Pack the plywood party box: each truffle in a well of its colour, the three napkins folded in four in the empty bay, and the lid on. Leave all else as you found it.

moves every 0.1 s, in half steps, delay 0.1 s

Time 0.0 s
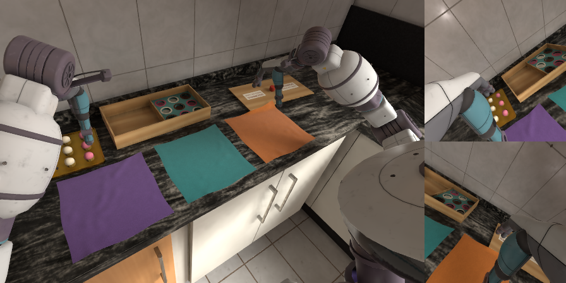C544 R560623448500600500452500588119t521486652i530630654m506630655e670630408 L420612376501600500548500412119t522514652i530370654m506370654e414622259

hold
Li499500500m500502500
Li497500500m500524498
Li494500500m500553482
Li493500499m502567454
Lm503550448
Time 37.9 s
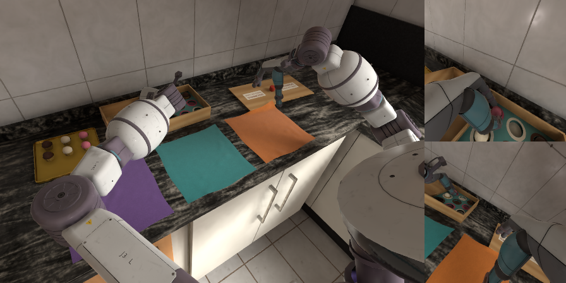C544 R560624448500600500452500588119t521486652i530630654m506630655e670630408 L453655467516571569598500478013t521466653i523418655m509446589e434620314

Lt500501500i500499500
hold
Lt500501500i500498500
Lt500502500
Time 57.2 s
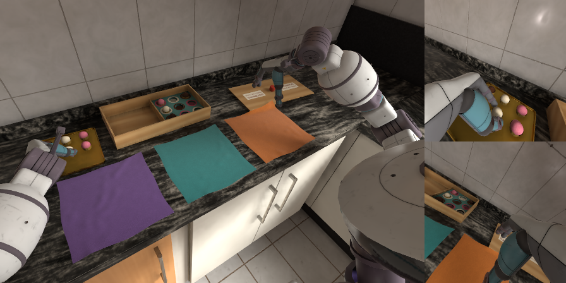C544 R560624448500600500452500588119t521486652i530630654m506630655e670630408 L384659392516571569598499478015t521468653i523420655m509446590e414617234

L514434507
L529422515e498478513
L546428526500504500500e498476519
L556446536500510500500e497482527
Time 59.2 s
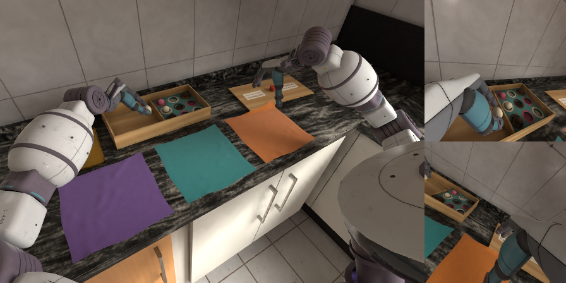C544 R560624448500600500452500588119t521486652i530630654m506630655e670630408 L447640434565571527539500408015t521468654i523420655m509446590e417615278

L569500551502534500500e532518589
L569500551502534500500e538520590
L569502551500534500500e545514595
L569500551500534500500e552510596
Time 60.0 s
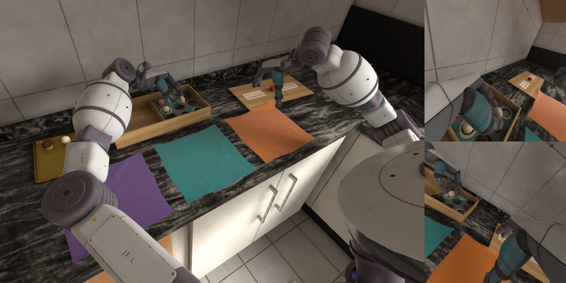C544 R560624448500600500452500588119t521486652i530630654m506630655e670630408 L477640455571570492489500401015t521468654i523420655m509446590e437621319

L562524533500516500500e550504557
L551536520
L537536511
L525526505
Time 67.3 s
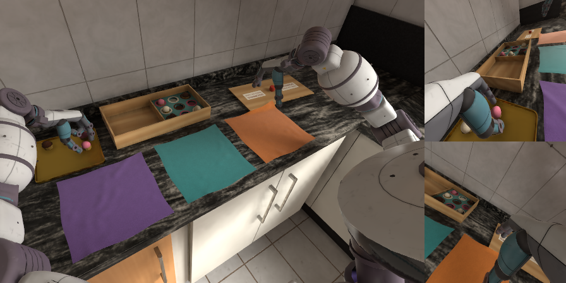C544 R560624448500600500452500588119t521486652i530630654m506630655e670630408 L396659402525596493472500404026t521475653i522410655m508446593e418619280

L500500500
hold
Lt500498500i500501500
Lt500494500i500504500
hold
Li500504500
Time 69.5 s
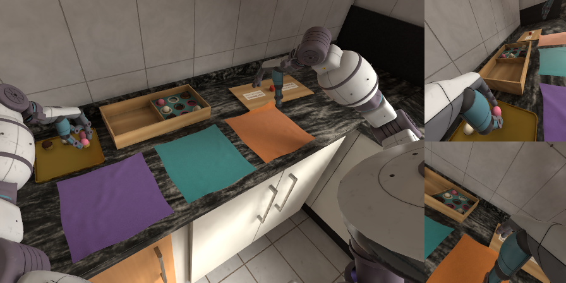C544 R560624448500600500452500588119t521486652i530630654m506630655e670630408 L397654402525596493472500404013t521466653i523419655m508446588e418618280

L544430526500502500500e504466522
L558442535498506500500e509468527
L570466543498510500500e513482536
L577488548500514500500e516496538
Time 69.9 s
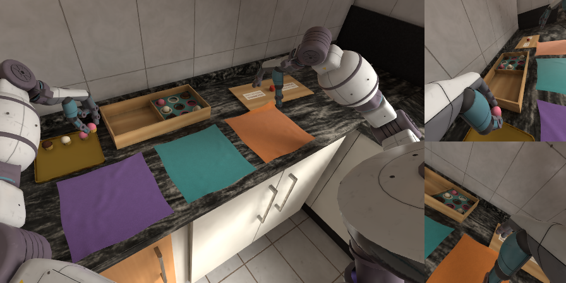C544 R560624448500600500452500588119t521486652i530630654m506630655e670630408 L407640407525597492469500405013t521466653i523419655m508446588e419612285

L580498551502516500500e517500546
L580502551500516500500e520502551
L582498553500516500500e523498555
L582500553500516500500e525496556
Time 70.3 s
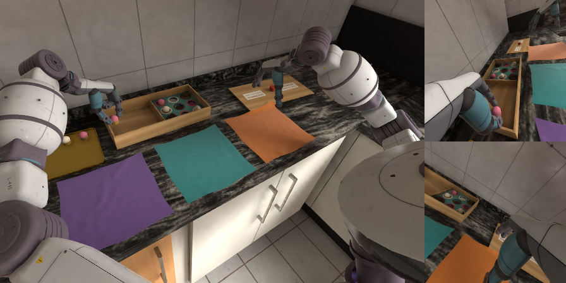C544 R560624448500600500452500588119t521486652i530630654m506630655e670630408 L424639418524597489459500409013t521466653i523419655m508446588e423611294

L582498551500516500500
L582500551500514498500
L580500551502514498500
L580500551502516500500e536498558
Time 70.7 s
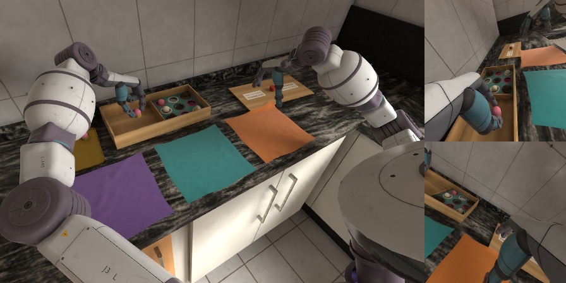C544 R560623448500600500452500588119t521486652i530630654m506630655e670630408 L441639429523596486449500414013t521466653i523419655m508446588e429611307

L582500551500516500500e541490561
L582500553500516500500e546488566
L582500553500516500500
L582500551500516502500
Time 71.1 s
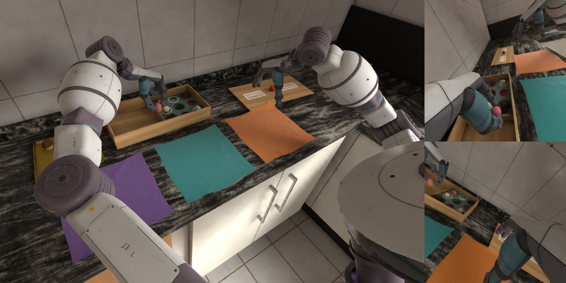C544 R560624448500600500452500588119t521486652i530630654m506630655e670630408 L459639440521596484438500421013t521466653i523419655m508446588e438610320

L579504549500516502500
L574512546502514500500
L562526535e536508538
L547536521500502500500e518512517
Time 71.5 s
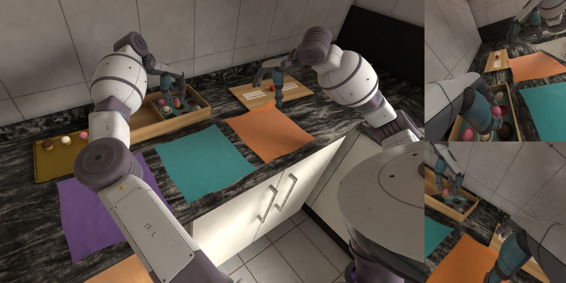C544 R560624448500600500452500588119t521486652i530630654m506630655e669630409 L475641450519597482430500428013t521466653i523419655m508446588e450610334

L531534510
L522530506t501497500
L511516504
hold
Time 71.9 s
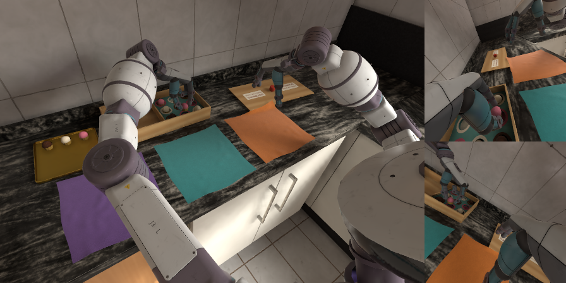C544 R560624448500600500452500588119t521486652i530630654m506630655e670630408 L482648453519596482430500429013t521466653i523419655m508446588e453613336

hold
hold
L500508500
L500516500
L500522498
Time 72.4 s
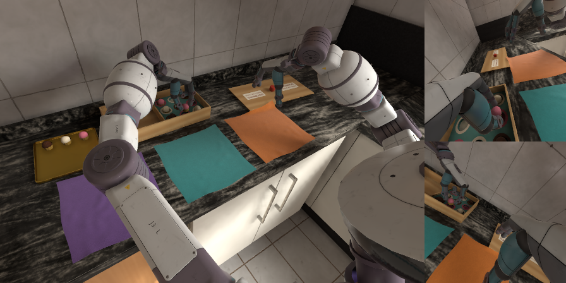C544 R560623448500600500452500588119t521486652i530630654m506630655e670630408 L482648453519597482430500428013t522466653i523419655m508446588e453613336

L500520498
L502520498
L502518500
L500512500
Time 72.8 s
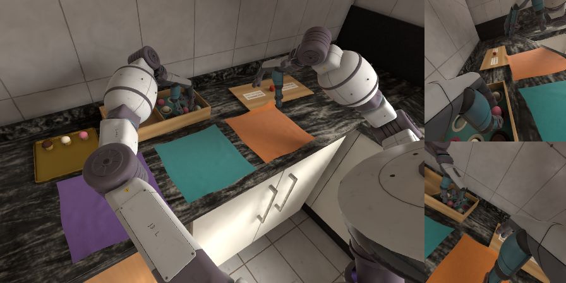C544 R560624448500600500452500588119t521486652i530630654m506630655e670630408 L482653452519597482430500428013t522466653i523419655m508446588e452616335

L500504500
L500500500
hold
Lt500498500i500502500
Lt500499500i500501500
Lt500501500i500499500
hold
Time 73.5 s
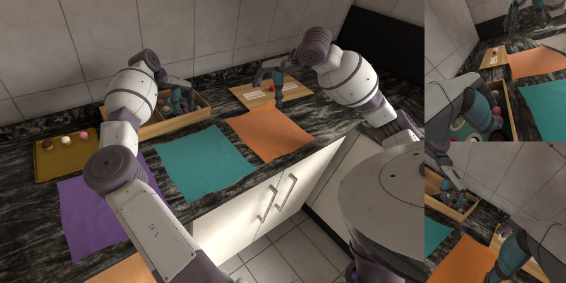C544 R560624448500600500452500588119t521486652i530630654m506630655e670630408 L482655452519597482430500428014t522466654i523418655m508446588e452617335

Lt500501500i500499500
Lt500501500i500499500
Lt500503500i499497500
Lm500500502
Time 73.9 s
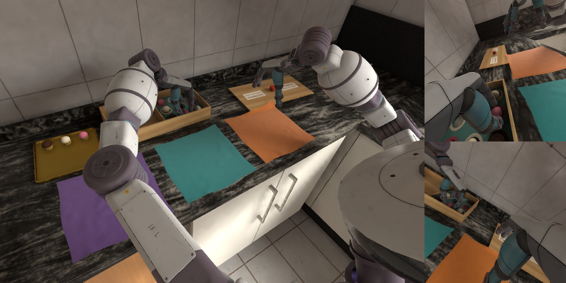C544 R560624448500600500452500588119t521486652i530630654m506630655e670630408 L482654452519597482430500428015t521467654i523417655m508446588e452617335

Lm500500503
Li500499500
Lm500500503
hold
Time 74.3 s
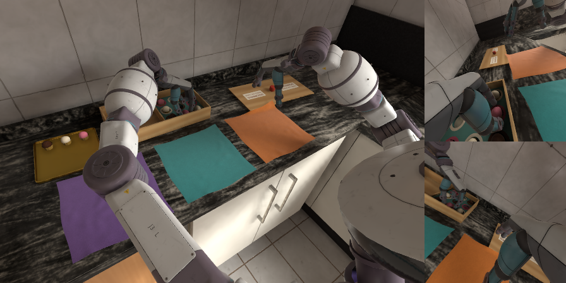C544 R560624448500600500452500588119t521486652i530630654m506630655e670630408 L482654452519597482430500428019t521470654i523414655m508446592e452617335

hold
L498480500
L494456501e503468505
L481434496
L463430489
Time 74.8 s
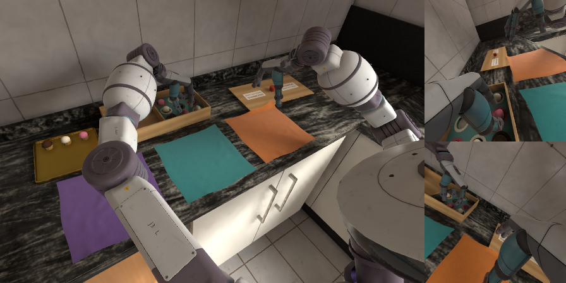C544 R560624448500600500452500588119t521486652i530630654m506630655e670630408 L481648453519597482430500428019t521470654i523414655m508446593e452614336

L443448481500488502500
L431474473501476506500
L426492466502470508500e435492431
L426498466501468506500e440488432
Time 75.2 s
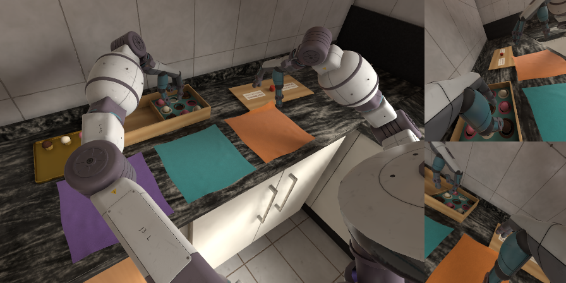C544 R560624448500600500452500588119t521486652i530630654m506630655e670630408 L469639448518597485439499421019t521470654i523414655m508446593e447609330

L426500466501466506500
L426500468502466508500
L428500465502468508500
L428500465502468508500
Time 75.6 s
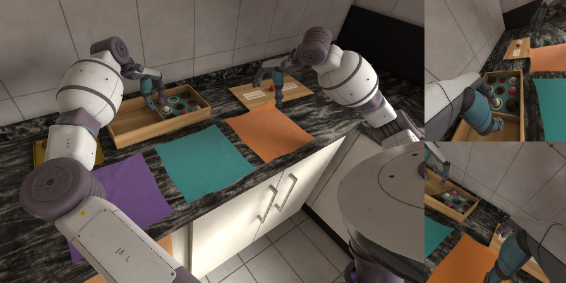C544 R560624448500600500452500588119t521486652i530630654m506630655e670630409 L453639441516598490460497408019t521470654i523414655m508446593e435607316

L426500466502466508500e464486440
L426500468502466508500e468484443
L426500468502468508500e473486444
L428500467502468508500
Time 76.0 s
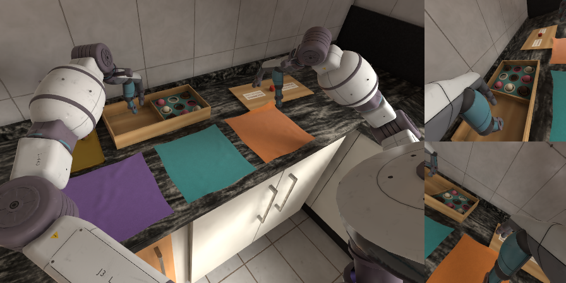C544 R560624448500600500452500588119t521486652i530630654m506630655e669631409 L437639434513599494484496401019t521470654i523414655m508446593e427605302

L428500465502468508500
L428500465502468510500
L426500468502466510500e483488456
L426500468502466508500e486486460
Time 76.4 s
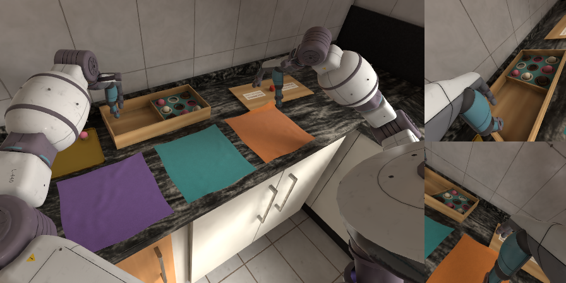C544 R560624448500600500452500588119t521486652i530630654m506630655e670631409 L421639427507600498509497400019t521470654i523414655m508446593e422603291

L428500467502468508500e488488460
L428502467500468508500e491490463
L428510467500472508500e491498467
L431524469501478506500e490508471
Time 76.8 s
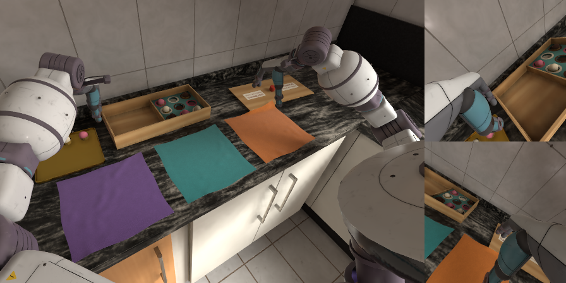C544 R560624448500600500452500588119t521486652i530630654m506630655e670630408 L405640420503600500533499406019t521470654i523414655m508446593e420601283

L440534473501488504500e491512477
L449542478e494514479
L460536484e495512487
L473526489e496514493
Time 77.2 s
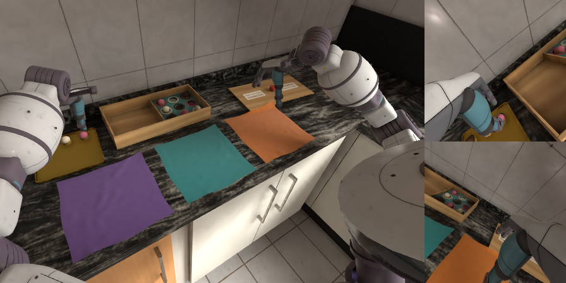C544 R560623448500600500452500588119t521486652i530630654m506630655e670630408 L392647415501600500540500408019t521470654i523414655m508446593e418603278

L487514495
hold
hold
hold
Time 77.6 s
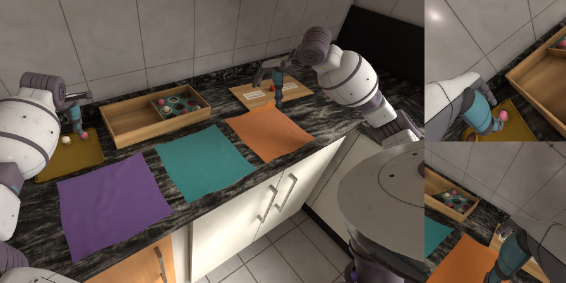C544 R560624448500600500452500588119t521486652i530630654m506630655e670630408 L389649414500600500540500408019t521470654i523414655m508446593e417605277

hold
hold
L500514500t500502500i499498500
L500526500t500505500i499496500
L500532500
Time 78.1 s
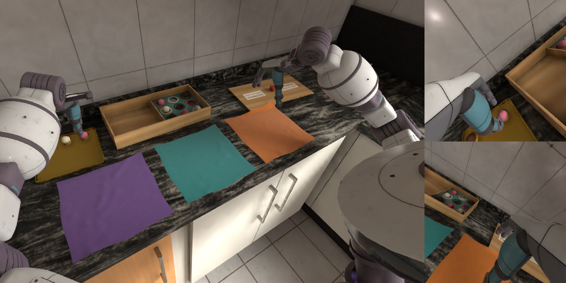C544 R560624448500600500452500588119t521486652i530630654m506630655e670630408 L390650414500600500540500408020t521470654i522414655m508446593e417605277

L500530500
L500532500
L500530500
L502518500
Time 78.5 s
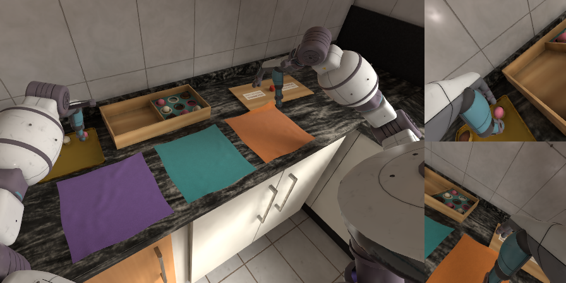C544 R560624448500600500452500588119t521486652i530630654m506630655e670630408 L390657414500600500540500408026t521475654i522410655m508446593e417608276

hold
hold
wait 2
Lt500494500i500505500
Lt500492500i501506500
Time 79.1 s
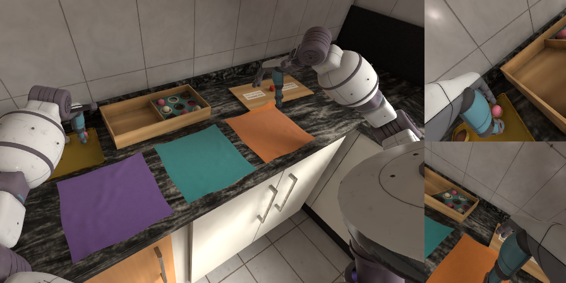C544 R560624448500600500452500588119t521486652i530630654m506630655e670630408 L390659414500600500540500408026t521475654i522410655m508446593e417609276

Li501506500
Lt500494500i501506500
Lt500495500i500506500
Lt500499500i500503500
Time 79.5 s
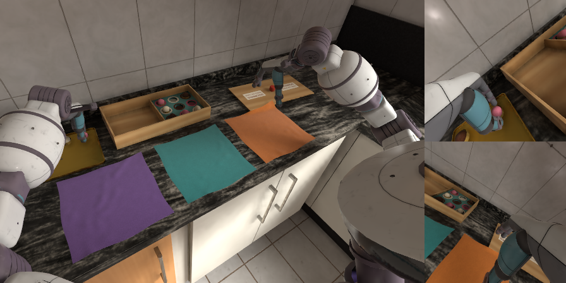C544 R560624448500600500452500588119t521486652i530630654m506630655e670630408 L390659414500600500540500408015t521467654i523416655m508446593e417609276

Lt500498499i500503499m500500499
Lm500500497
Lt501495499i501505499
Lt500495499m500500497
hold
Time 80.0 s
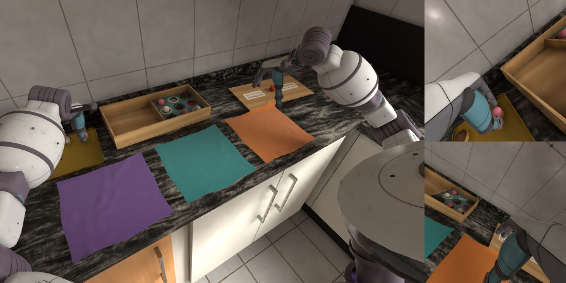C544 R560624448500600500452500588119t521486652i530630654m506630655e670630408 L390659414500600500540500408014t521467653i523418655m508446590e417609276

hold
L498480500e501486504
L500456502e502476502
L514432507e504470509
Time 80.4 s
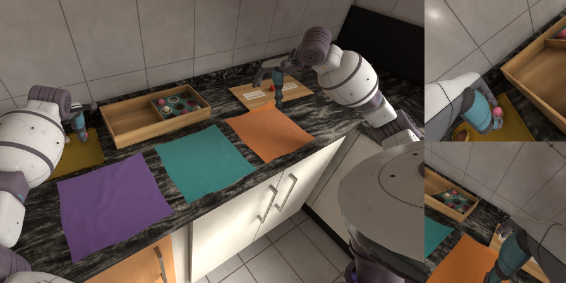C544 R560624448500600500452500588119t521486652i530630654m506630655e670630408 L390658414500600500540500408013t521466653i523419655m508446589e417608276

L529422515e507466515
L546428526
L560444535
L572472545
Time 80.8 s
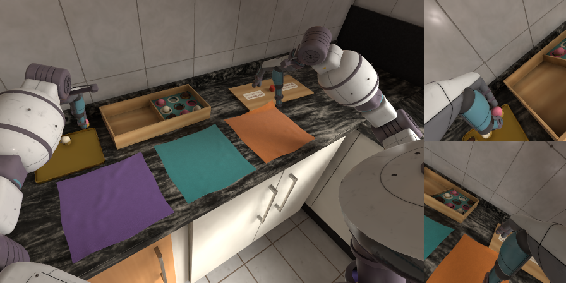C544 R560623448500600500452499588119t521486652i530630654m506630655e670630408 L395643417500600500540500408013t521466653i523419655m508446589e418602279

L580488551e515486546
L584500553e518488549
L584500553e520488547
L584496553
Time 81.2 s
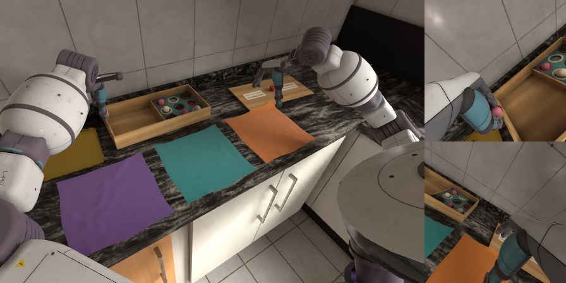C544 R560624448500600500452500588119t521486652i530630654m506630655e669631409 L412640427500600499540499408013t521466653i523419655m508446589e422599288

L584500551
L584500551
L584500553e527486556
L584500553
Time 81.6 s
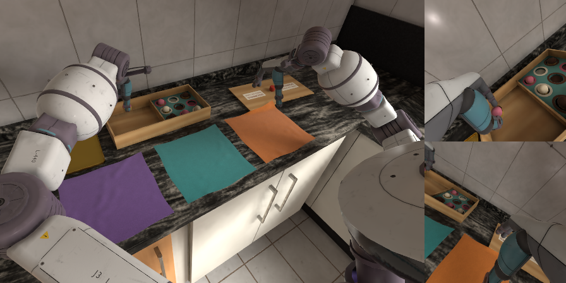C544 R560624448500600500452500588119t521486652i530630654m506630655e670630408 L430639438500600500540500408013t521466653i523419655m508446589e427598300

L584498553
L584500551
L584502551e540488559
L582500553
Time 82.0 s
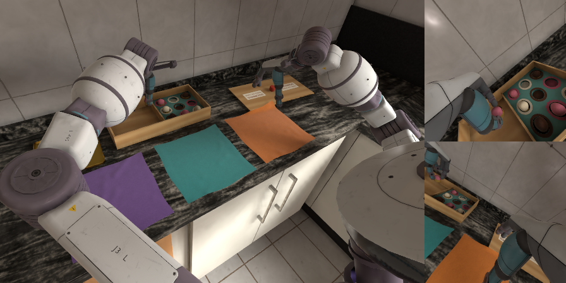C544 R560623448500600500452500588119t521486652i530630654m506630655e669631409 L448639449500600500540500408013t521466653i523419655m508446589e434596312

L584498553
L585504550
L582500553e553490559
L582502551e556488558
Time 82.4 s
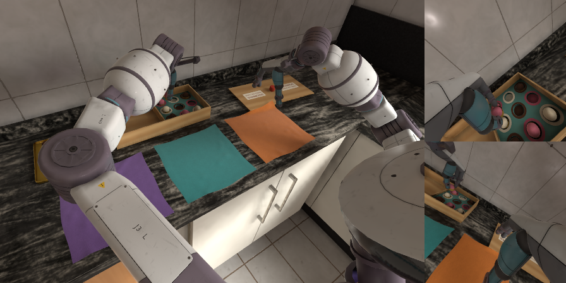C544 R560624448500600500452500588119t521486652i530630654m506630655e670630408 L466639460500600499540499408013t521466653i523419655m508446589e444595325

L579506548
L564524536
L546536526
L528538517t501496499m500500499
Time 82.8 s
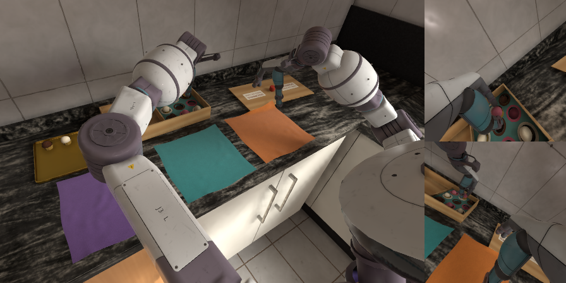C544 R561624448500600500452500588119t521486652i530630654m506630655e670630408 L482641470500600499540499408013t521466653i523419655m508446589e455594336

L519530513
L509516506
hold
hold
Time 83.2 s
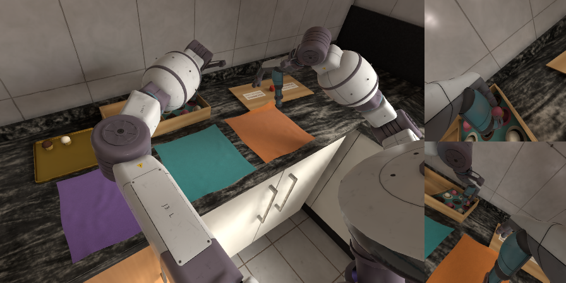C544 R560624448500600500452500588119t521486652i530630654m506630655e670630408 L487648473500600500540500408013t522466653i523419655m508445588e458598339

hold
L500510500
L500518500e497502496
L500522500
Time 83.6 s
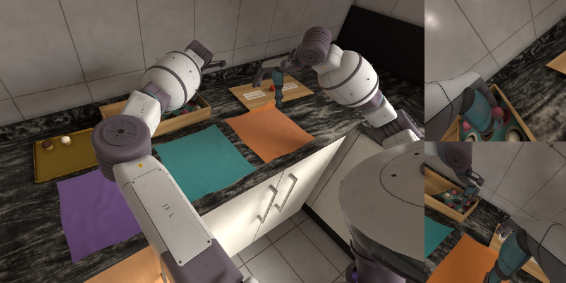C544 R560623448500600500452500588119t521486652i530630654m506630655e670630408 L487648473500600500540500408013t522466653i523419655m508445588e458598339

L500520500
L502522500
L500520500
L500512500
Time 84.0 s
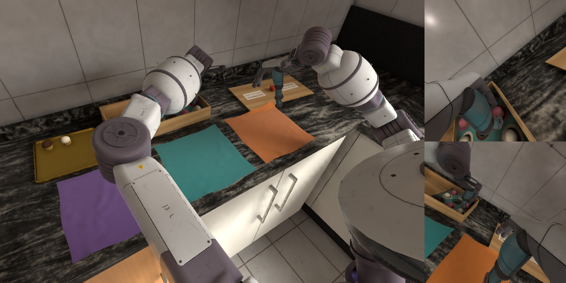C544 R560624448500600500452500588119t521486652i530630654m506630655e670630408 L487653473500600500540500408013t522466653i523419655m508445588e458600339

hold
L500500498
hold
Lt500497500i500503500
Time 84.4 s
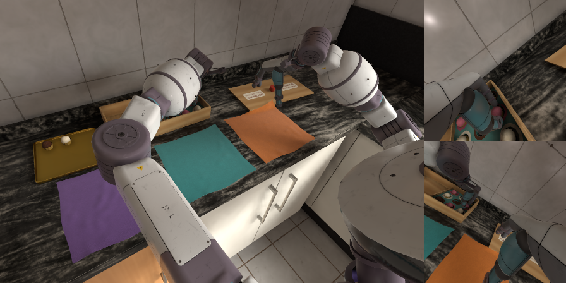C544 R560624448500600500452500588119t521486652i530630654m506630655e670630408 L487654473500600500540500408013t522466653i523419655m508445588e457601339

Lt500499500i500501500
Lt500501500i500499500
hold
Lt500501500
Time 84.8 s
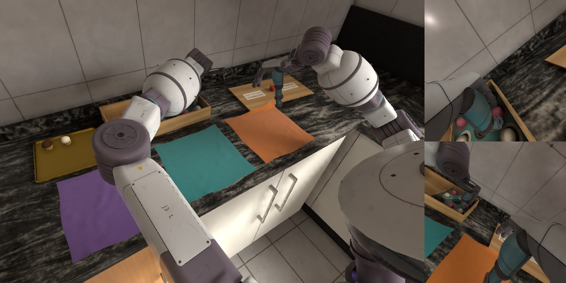C544 R560624448500600500452500588119t521486652i530630654m506630655e670630408 L487655473500600500540500408015t522467654i523418655m508446588e457601339

Lt500501500i500499500
Lt500503500i499497500
Lt500503500i499497500
Lt500502500i499497500m500500502
Lm500500503
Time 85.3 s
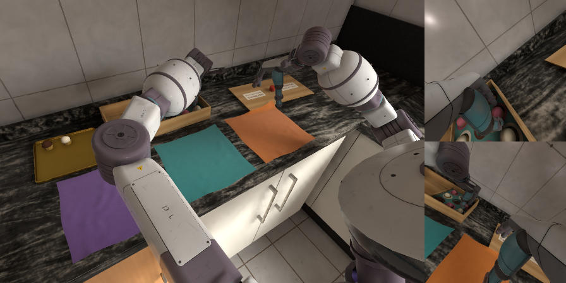C544 R560624448500600500452500588119t521486652i530630654m506630655e670630408 L487655473500600500540500408019t521470653i523415655m508446588e457601339

hold
Li500500499m500500503
hold
Lm500500502
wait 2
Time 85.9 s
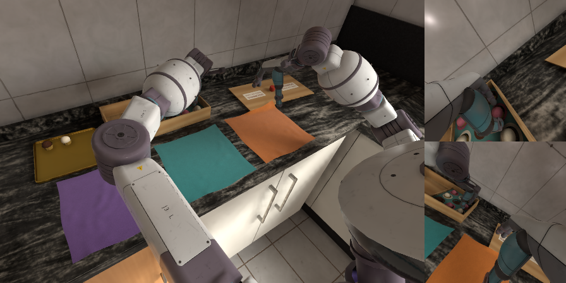C544 R560624448500600500452500588119t521486652i530630654m506630655e670630408 L487654473500600500540500408020t521470653i523414655m509446593e457601339

L500480500
L498456498
L484434491e494466489
L467430480500498500500e484464481
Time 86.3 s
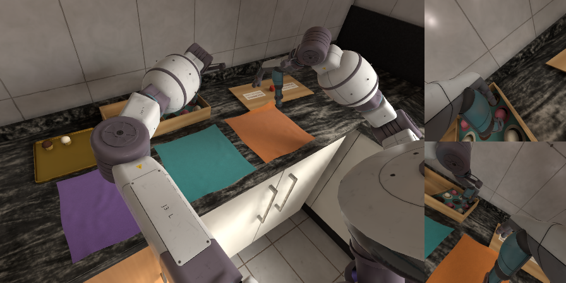C544 R560624448500600500452500588119t521486652i530630654m506630655e670630408 L487649473500600500540500408020t521470653i523414655m509446593e457599339

L442446467504490497500e464470464
L428474455505480495500
L415490450507476495500
L414502448507474495500
